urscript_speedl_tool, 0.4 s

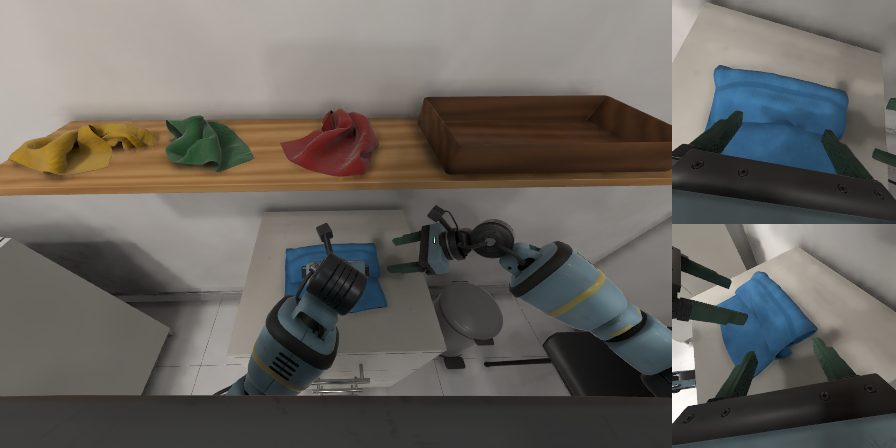R 151 482 319, -74 63 23, 31 1 95, 77. L -2 481 280, -1 81 59, 100 0 3, 110. Base. Head 0 49. Camera 1323, 0 75 66, 100 0 0

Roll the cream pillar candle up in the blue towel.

speedl(in_tool([0.000, 0.000, -0.002, 0.00, 0.00, 0.00]), a=5) # right
rq_move(77) # right
speedl(in_tool([0.058, 0.003, 0.028, 0.00, 0.00, 0.00]), a=5) # left
rq_move(1) # left
set_base([0.000, 0.000, 0.000])
set_head([0.00, 0.00])
